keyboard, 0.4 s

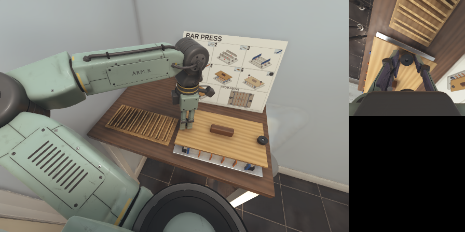R 39 418 336, 0 100 -1, -14 1 99, 38. Base. Head 14 50. Camera 1344, 0 76 65, 100 0 0

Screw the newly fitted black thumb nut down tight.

> x14
